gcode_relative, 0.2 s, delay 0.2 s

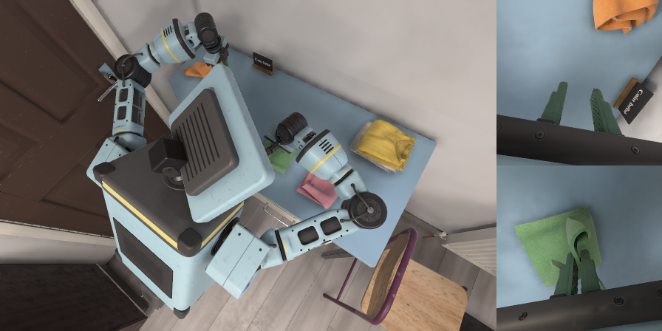R 452 -92 921, 0 32 -95, -7 95 32, 6. L 618 272 996, 15 0 -99, 98 16 15, 34. Base. Camera 99 -324 1746, 26 30 -92, 58 -81 -10

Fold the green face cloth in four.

T1 G91 G1 X-1.0 Y21.2 Z3.4 A-4.9 B0.0 C0.0 S6.0
